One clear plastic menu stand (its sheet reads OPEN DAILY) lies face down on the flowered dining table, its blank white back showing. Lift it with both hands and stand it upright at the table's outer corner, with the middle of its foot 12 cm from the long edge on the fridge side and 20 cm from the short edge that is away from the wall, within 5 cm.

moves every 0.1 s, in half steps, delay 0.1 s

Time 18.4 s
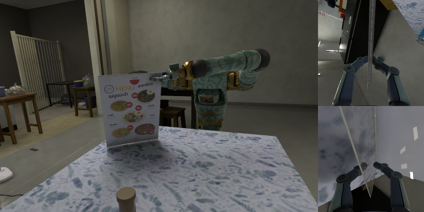C513 R458572433499567426517427434013t500487595i500511596e464526525 L493513409404514476527526407000t500503595i500495596e596501434

R486450562t500499501 L485486567473500494500
R488444558t500499500 L482490575469500492500
R490446546t500499500 L481496579468500490500
R493452535 L481500579468500490500
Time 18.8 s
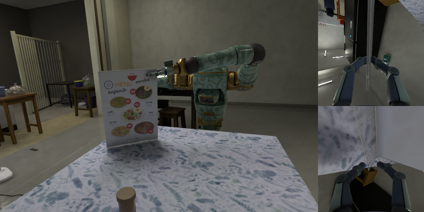C513 R455561446499567426517427434019t500485596i500515597e466528539 L489510424405514473528505404000t500503595i500495596e594496438

R495464523 L483504571471500492500
R498476512 L486508558477500493500
R501488506 L492508542483500496500
L496508529490500497500i500535459
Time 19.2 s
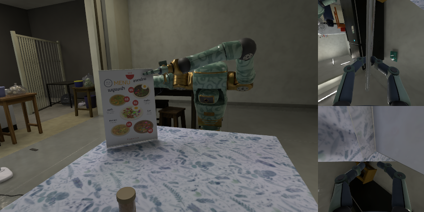C513 R453555450499567426517427434019t500485596i500515597e467530544 L485511438406514470528484405000t500503595i500495597e587490444

L498506518494500497500
L500506512496500499500
hold
L504504501500500500500
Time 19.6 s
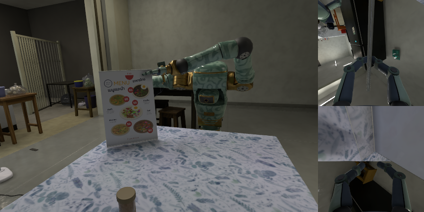C513 R453555450499567426517427434020t500485596i500515597e467530544 L484511441406513469527479406000t500503595i500495596e585489446

hold
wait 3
R504496499
R506496497
hold
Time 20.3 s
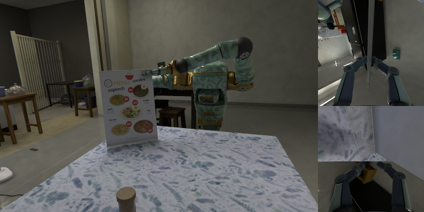C513 R454555450499567426517427434020t500485596i500515597e467530544 L484511441406513469527479406000t500503595i500495596e585489446

hold
hold
L502498502500500500500
hold
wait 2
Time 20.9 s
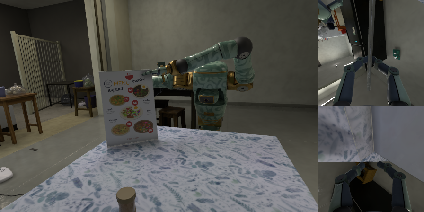C513 R454555450499567426517427434020t500485596i500515597e467530544 L483511442406514470527478406000t500503595i500495596e585489446

hold
R503492508t500488500i500512500 Lt500486492i500524483
R504486514 Lt500501500i500501500
R503482520t500490500 Lt500502500i500498500
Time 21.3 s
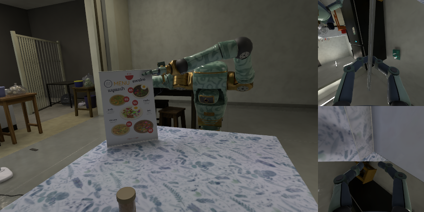C513 R454554451499567426517427434029t500479596i500519597e467530544 L484511441406514470527479406000t500504596i500495597e585489446

R503480522 L506498501t500503500i500496500
R503476524 L517500504t500510500i500490500
R504476526 L531498506t500522500i500477499
R503478522 L552494513t500519500i500476498
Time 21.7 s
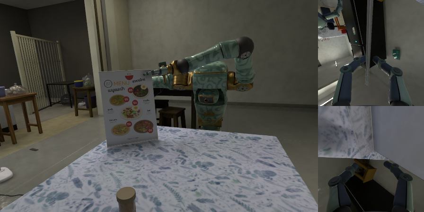C513 R454550455499567426517427434043t500473596i500527597e469531548 L486512442406514469527479406013t500511596i500488597e586488446

R502484518 L567490521i500486499
R503490510 L574488524i500496500
L570488525502500500500i500502500
L555490519
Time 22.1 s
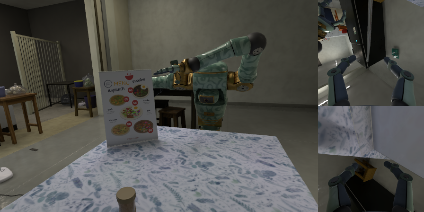C513 R454547458499567426517427434043t500473596i500527597e470532550 L500510446406513469527479406046t500527596i500470596e597485444

L540492513i500502500
L521496507
L508498503
hold
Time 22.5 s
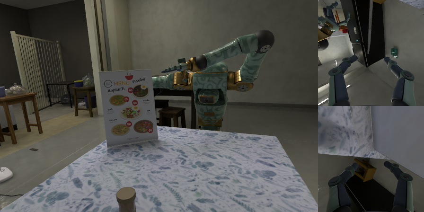C513 R454547458499567426517427434043t500473596i500527597e470532550 L506509448406514470527480406044t500527596i500473596e605483444

hold
hold
hold
hold
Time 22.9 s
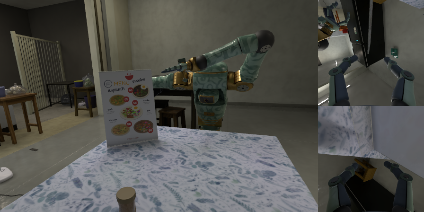C513 R454547458499567426517427434043t500473596i500527597e470532550 L506509448406514470527480406043t500527596i500473596e605483444

hold
hold
hold
hold
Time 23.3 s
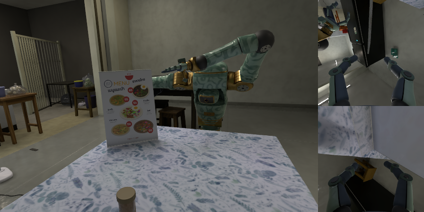C513 R454547458499567426517427434043t500473596i500527597e470532550 L506509448406514470527480406043t500527596i500473597e605483444

done
